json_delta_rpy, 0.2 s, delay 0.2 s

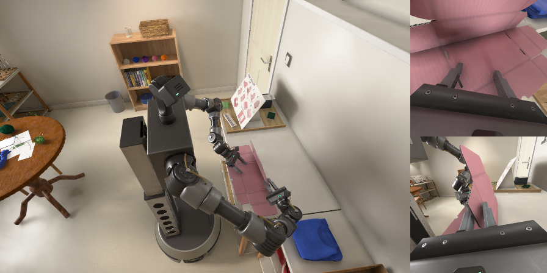R 511 -162 141, -19 98 0, 97 19 13, 19. L 450 38 18, 62 -53 -58, -65 -76 0, 70. Base. Camera 107 -677 1127, 10 69 -72, 98 -20 -5

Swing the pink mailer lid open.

{"right": {"position": {"x": 36.1, "y": -1.1, "z": -3.3}, "rotation": {"roll": 0.5, "pitch": 12.3, "yaw": -11.0}, "grip": 0.23}}
